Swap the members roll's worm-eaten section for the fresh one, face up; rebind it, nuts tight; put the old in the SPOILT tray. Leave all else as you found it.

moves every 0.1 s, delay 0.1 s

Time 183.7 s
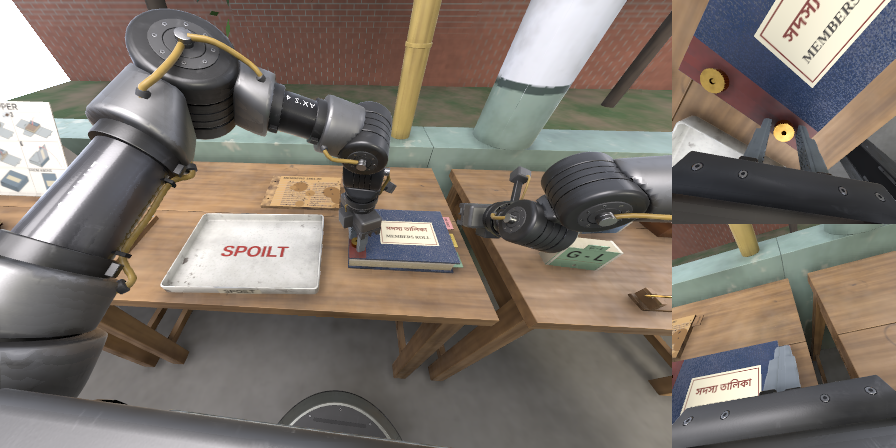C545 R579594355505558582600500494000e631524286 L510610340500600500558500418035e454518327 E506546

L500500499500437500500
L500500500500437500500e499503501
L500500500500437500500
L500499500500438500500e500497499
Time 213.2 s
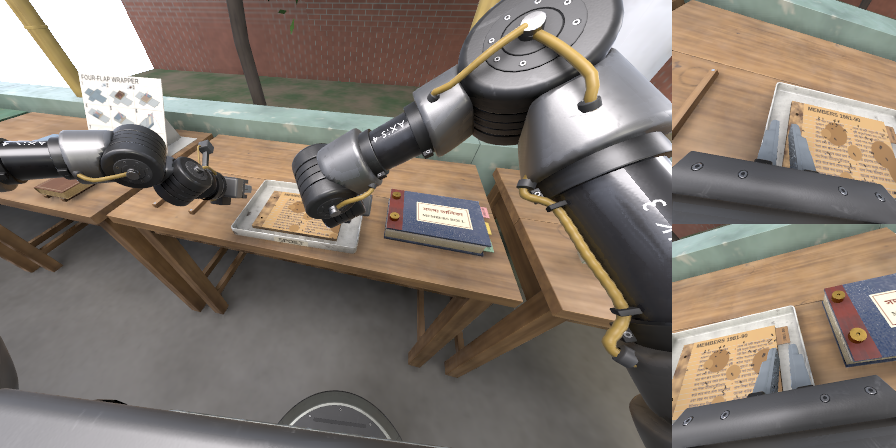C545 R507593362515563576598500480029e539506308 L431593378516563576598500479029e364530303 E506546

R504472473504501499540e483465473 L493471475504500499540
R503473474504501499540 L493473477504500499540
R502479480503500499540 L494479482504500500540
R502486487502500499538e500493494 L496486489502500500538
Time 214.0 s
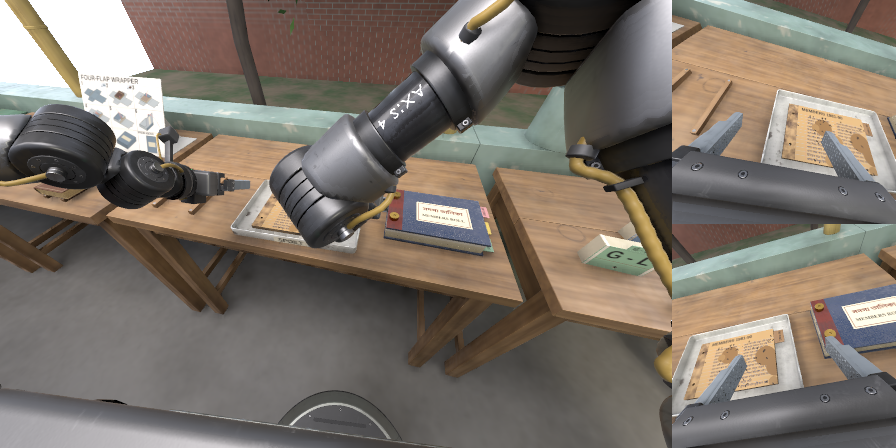C545 R509580350517558580598500479110e535494298 L428581367517558580598500479110e358526293 E506546

hold
hold
hold
L501500500
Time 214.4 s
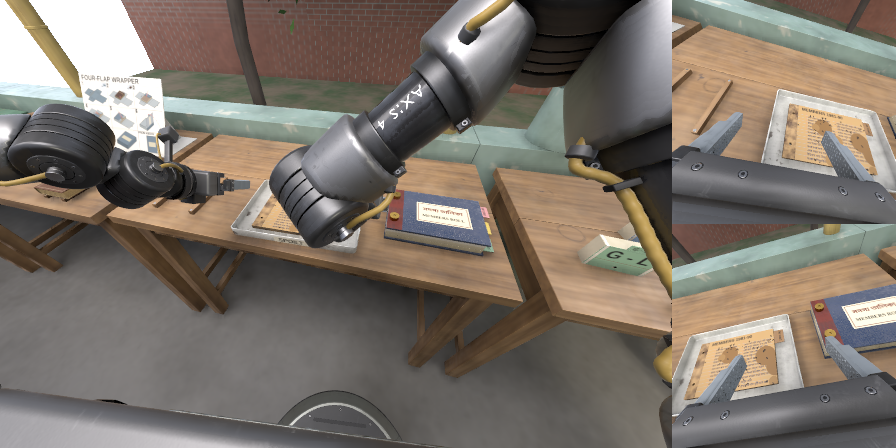C545 R509580350517558580598500479110e535494298 L428581367517557580598500479110e358526293 E506546

hold
hold
hold
hold
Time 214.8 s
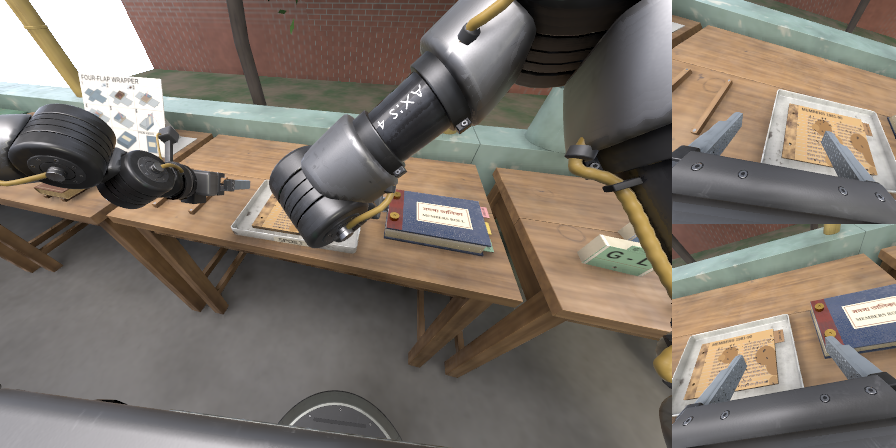C545 R509580350517558580598500479110e535494298 L428581367517557580598500479110e358526294 E506546

hold
hold
hold
hold
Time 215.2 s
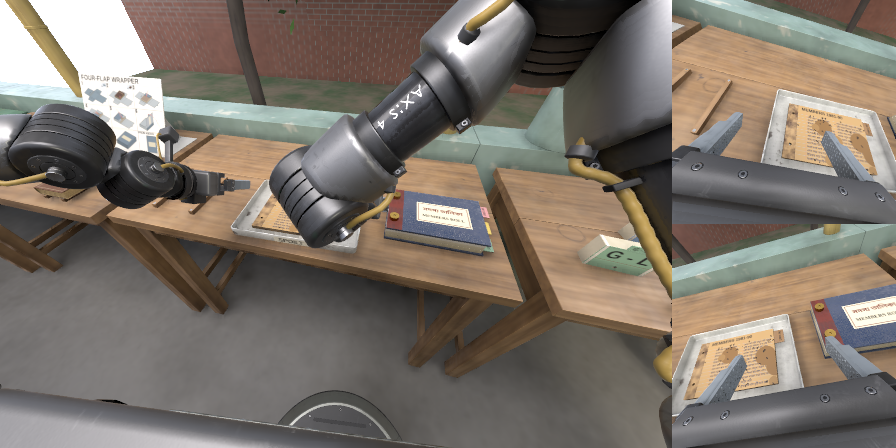C545 R509580350517558580598500479110e535494298 L428581367517557580598500479110e358526294 E506546

done
